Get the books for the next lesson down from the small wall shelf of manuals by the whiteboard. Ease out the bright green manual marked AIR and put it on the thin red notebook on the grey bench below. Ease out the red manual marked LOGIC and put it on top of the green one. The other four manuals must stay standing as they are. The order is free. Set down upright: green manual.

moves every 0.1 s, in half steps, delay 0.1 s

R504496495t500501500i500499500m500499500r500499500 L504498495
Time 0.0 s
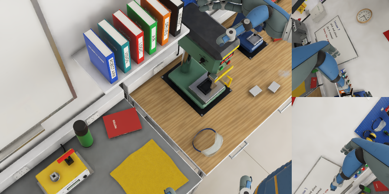C563 R551706421403512478479508597154t526483696i537667699m507668700r478668694e658773469 L536710291488503599598482512154t526517696i537333699m507332700r478331694e606726127

R491508496503494500500t500509502i500491501m500491500r500491500
R472526497509486501500t500511502i500487501m500488500r500488500
R450548498513476502500t500516501i500486500m500488500r500488500
R430564499518466503500i500488500m500488500r500488500
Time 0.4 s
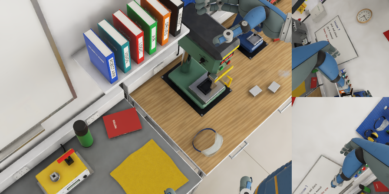C563 R548709421404513474474506597138t527493698i537655700m507658700r478658694e659776469 L536710291488503599598482512154t526517696i537333699m507332700r478331694e606726127

R419572496518460503500t500509499i500488500m500488500r500488500e553592499
R414572490516458504500t500511500i500487500m500488500r500488500
R412568481514456508500t500512500i500488500m500488500r500488500
R412562471510456510500t500512500i500488500m500488500r500488500
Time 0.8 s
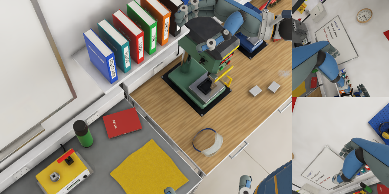C563 R532723419414516451450495586103t527510698i537636700m507641700r478641694e668792468 L536710292488503599598482512154t526517696i537333699m507332700r478331694e606726127

R412552464505456511500t500510500i500488500m500488500r500488500
R413544457499456509500t500510500i500488500m500488500r500488500
R411536449493458510500t500510500i500488500m500488500r500488500
R410528437487460511500t500509500i500488500m500488500r500488500
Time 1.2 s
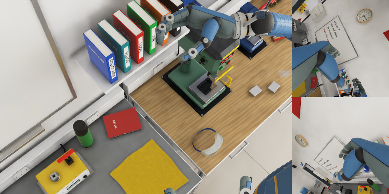C563 R517731411431514429428490569074t527523698i537621700m507625700r478625694e668793468 L536710291488503599598482512154t526517696i537333699m507332700r478331694e606726127

R408522426481462509500t500509500i500488500m500488500r500488500
R407516416477464508500t500509500i500495500m500489500r500489500
R406512408471468506500t500510500i500496500m500495500r500495500
R407512403467474505500t500499500i500499500m500499500r500497500
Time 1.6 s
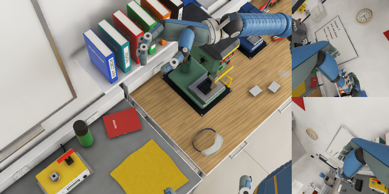C563 R504733399448504415415492552053t527533698i537611700m507612700r478612694e661787469 L536710292488503599598482512154t526517696i537333699m507332700r478331694e606726127

R417512413468482504500t500506499i500494499m500498499
R434512431473490500500t500504500i500499500m500498500
R450510447477494498500
R459510454480496498500t500503500i500499500m500499500e445450488 Le491498506
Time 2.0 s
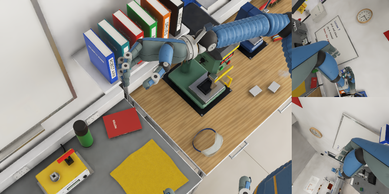C563 R490735383459486410409499541044t527539698i537608700m507610700r478610694e645776468 L535710291488503599598482512154t526517696i537333699m507332700r478331694e606726127

R463508456481496499500t501511498i500494499m500496499e447430481
R461510455482498497500t500501500i500501500m500499500e449410478
R459512458481500496500m500501500e448402473
R456518458482502494500t499495501e443412469
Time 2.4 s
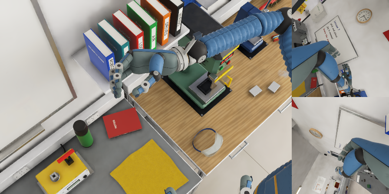C563 R484736376462477410408503538037t527544697i537606699m507608699r478610694e639768467 L536710292488503599598483512154t526517696i537333699m507332700r478331694e606725127

R457518457482504494500e439426468
R451528448479508492500e423424460
R443542439471512489500e404414446
R440560440469520485500
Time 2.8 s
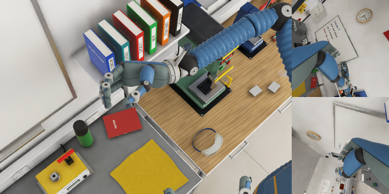C563 R476740370460467415409510539043t527540698i537609699m507609699r478610694e630756462 L536710291488503599598482512154t526517696i537333699m507332700r478331694e606726127

R446570449470528481500
R460576466475534477500
R477576484479538475500
R493572500484538474500
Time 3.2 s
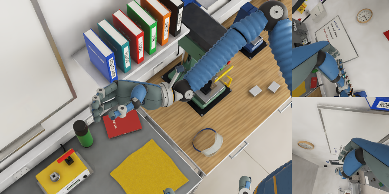C563 R466751364443458429418526550043t527540698i537609700m507610699r478610694e615742452 L535710291488503599598482512154t526517696i537333699m507332700r478331694e606726127

R503566512490538473500
R514562522494538474500
R521558530497540473500
R527552534499540474500
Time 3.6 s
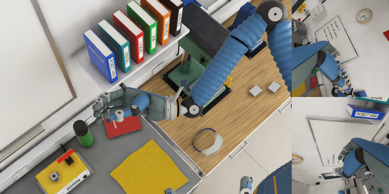C563 R465762368423464447436540565043t527540698i537609700m507610699r478610694e609731443 L536710291488503599598482512154t526517696i537333699m507332700r478331694e606726127

R534550539500540473500
R538544542501540474500
R545542547501540474500
R547538551503540475500
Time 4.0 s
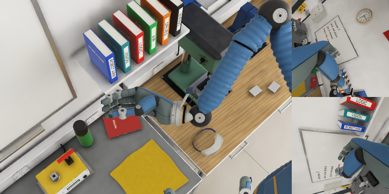C563 R470773378407479469463549579043t527540698i537609700m507610699r478610694e607719433 L536710291488503599598482512154t526517696i537333699m507332700r478331694e606726127

R550536553504538474500
R554532556507538473500
R558530559507538473500
R561526559507538473500
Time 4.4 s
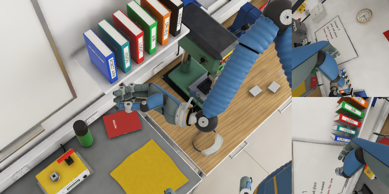C563 R477779388401493488486550586043t527540698i537609700m507610699r478610694e608713428 L536710291488503599598482512154t526517696i537333699m507332700r478331694e606726127

R562526562509540474500
R563522563510540473500
R565522567510540473500
R567518568511538471500
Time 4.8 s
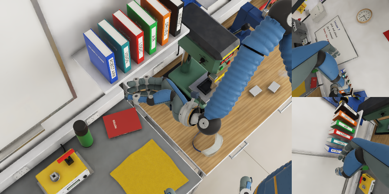C563 R487784400401509510513545588043t527540698i537609700m507610699r478610694e609707422 L536710291488503599598482512154t526517696i537333699m507332700r478331694e606726127

R570518570511538471500
R573516570513538472500
R575516571513538472500
R575514574513536472500
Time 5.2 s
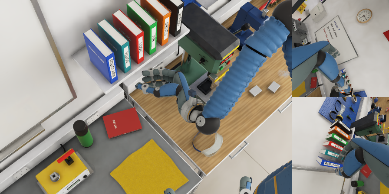C563 R500788414408524531538535586043t527540698i537609700m507610699r478610694e611703418 L536710291488503599598482512154t526517696i537333699m507332700r478331694e606726127

R575514574514536471500
R577512575514536471500
R580510577514536471500
R578508576514536471500
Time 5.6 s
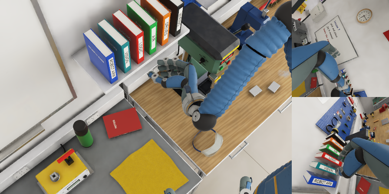C563 R515792430423536553562518577043t527540698i537609700m507610699r478610694e611700414 L536710291488503599598482512154t526517696i537333699m507332700r478331694e606726127

R575508574515534472500e474496474
R564506561512530477500e473494466
R551506546510524483500
R533502529507516487500
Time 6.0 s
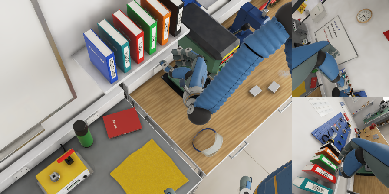C563 R526793441438541566574504567043t527540698i537609700m507610699r478610694e610699412 L536710291488503599598482512154t526517696i537333699m507332700r478331694e606726127

hold
hold
hold
hold
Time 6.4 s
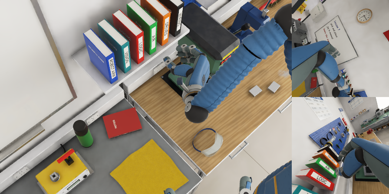C563 R529794444443542570578500563043t527540698i537609700m507610699r478610694e609699410 L536710291488503599598482512154t526517696i537333699m507332700r478331694e606726127

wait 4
R505496496
R505494496
hold
hold
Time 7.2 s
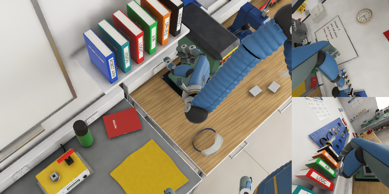C563 R529794444443542571578500563043t527540698i537609700m507610699r478610694e609699410 L536710291488503599598482512154t526517696i537333699m507332700r478331694e606726127

R504496498
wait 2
R490500517
R476502537
R458504561
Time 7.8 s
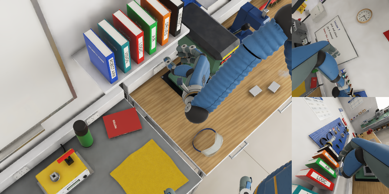C563 R529793445443542570578500563043t527540698i537609700m507610699r478610694e609699410 L536710291488503599598482512154t526517696i537333699m507332700r478331694e606726127

R448506576
R444506581
R447504577
R453500569
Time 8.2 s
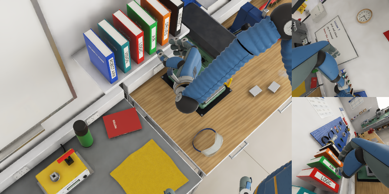C563 R520795456444543571578500562043t527540698i537609700m507610699r478610694e607702414 L536710291488503599598482512154t526517696i537333699m507332700r478331694e606726127

R458496558
R465496546
R473494535
R477494528
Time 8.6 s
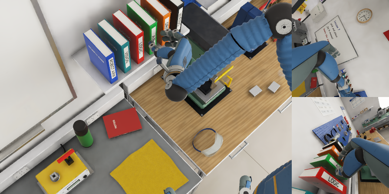C563 R512796467444543571578500562043t527540698i537609700m507610699r478610694e605706417 L536710291488503599598482512154t526517696i537333699m507332700r478331694e606726127

R482494522
R489496515
R495496506
hold
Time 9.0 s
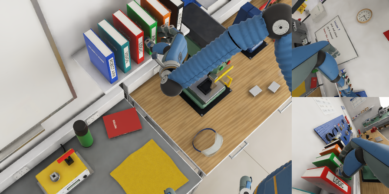C563 R509796472444543571578500563043t527540698i537609700m507610699r478610694e603708418 L536710291488503599598482512154t526517696i537333699m507332700r478331694e606726127

Rt500505500i500497500m500496500r500496500
Rt500506500i500490500m500490500r500490500
Rr500495500
Rt500507498i500499499m500502499r500498500
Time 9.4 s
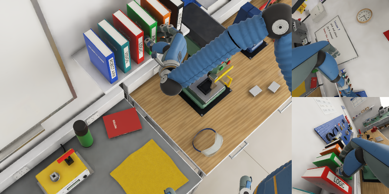C563 R508796472443542571578500563036t526542698i537604700m507604700r478604694e603708418 L536710291488503599598482512154t526517696i537333699m507332700r478331694e606726127

Rt502519495i500496497m500501498
Rt503528492i500490496m500498498
R507496493i499486496m500494498
R519494477t502524493i499484496m500492497r500499500
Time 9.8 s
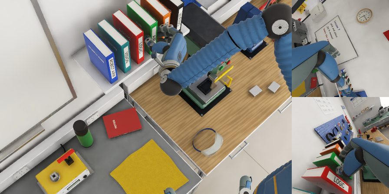C563 R508796472443542571578500563034t527547697i537607699m507607699r478604694e603708418 L536710291488503599598482512154t526517696i537333699m507332700r478331694e606726127

R534494460m501491497
R545496444
R552496439r500499500
R549494442
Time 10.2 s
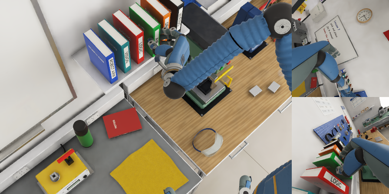C563 R512796468443542570578500563034t526547697i537606699m507607699r478603694e605706417 L536710292488503599598482512154t526517696i537333699m507332700r478331694e606726127

R539496452t502518495i500488497m500494498
R525496469t501506498i500496499m500498499
Rt500499500i500501500m500501500r500501500
Rt500498500i500502500m500502500r500503500
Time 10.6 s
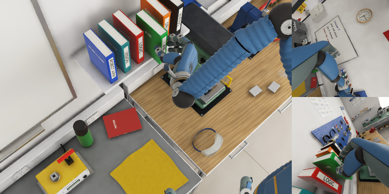C563 R519796459443542570577500563035t526546697i537607699m507607699r478602694e607703415 L536710291488503599598482512154t526517696i537333699m507332700r478331694e606726127

R504496498t500497500i500503500m500503500r500505500
Rt500496500i500504500m500504500r500505500
Rt500493500i500505500m500505500r500509500
Ri500503500m500503500 L505496496
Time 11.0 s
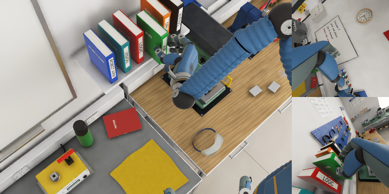C563 R519796459443542571578500563044t526542697i537611700m507611699r478608694e607703415 L536710291488503599598482512154t526517696i537333699m507332700r478331694e606726127

hold
hold
R500496500t501499501m500500501
R491496513
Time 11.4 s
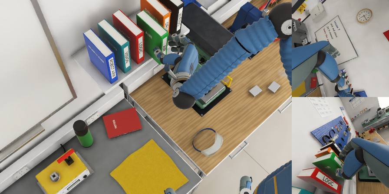C563 R519796459443542570578500563050t526537697i537613700m507613699r478614694e607703415 L536710291488503599598482512154t526517696i537333699m507332700r478331694e606726127

R477496528
R467496543
R461496551
R465496546
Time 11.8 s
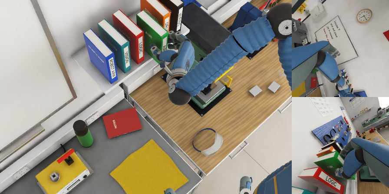C563 R515796464443543571578500563051t527536698i537613700m507614700r478614694e605704415 L536710291488503599598482512154t526517696i537333699m507332700r478331694e606726127

R473496537
R485494521
hold
hold
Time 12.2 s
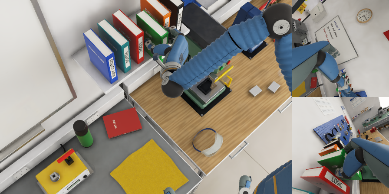C563 R510796471444543571578500562051t527536698i537613700m507614700r478614694e604707417 L535710292488503599598482512154t526517696i537333699m507332700r478331694e606726127

Rt500505500i500496500m500495500r500496500
Rm500494500r500495500
Rt500505500i500496500m500494500r500495500
Rt500504500i500496500m500494500r500495500
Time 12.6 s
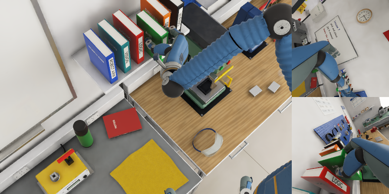C563 R510796470443542570578500563043t527541698i537610700m507609700r478610694e604707417 L536710291488503599598482512154t526517696i537333699m507332700r478331694e606726127

R504496498t500504500i500496500m500494500r500495500
Rt499500500i500496500m500499499r500495500
Ri500496500r500499500
Ri500495500
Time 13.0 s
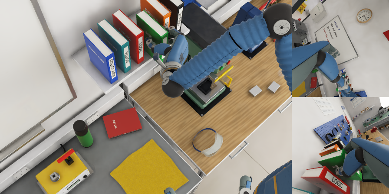C563 R510796471443542570578500563038t527541698i537605700m507606700r478605694e604707417 L536710291488503599598482512154t526517696i537333699m507332700r478331694e606726127

Rt500507499i500498500m500497500r500498499
Rt501518496i500494498m500494499r500497499
Rt502528493i499488496m500492498r500496499
Rt503529492i499486496m500491497
Ri500485496m500490497
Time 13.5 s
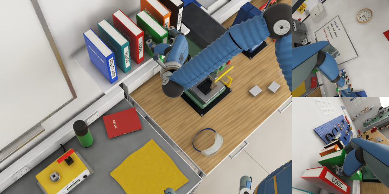C563 R510796471443542571578500563035t527544698i537604700m507605700r478605694e604707417 L536710291488503599598482512154t526517696i537333699m507332700r478331694e606726127

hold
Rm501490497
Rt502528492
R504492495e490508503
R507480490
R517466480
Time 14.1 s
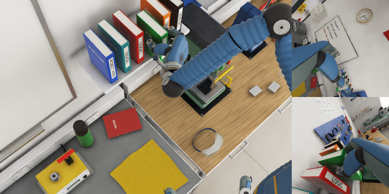C563 R510796470443543570578499563034t527544698i537604700m507604700r478605694e604707418 L536710291488503599598482512154t526517696i537333699m507332700r478331694e606726127

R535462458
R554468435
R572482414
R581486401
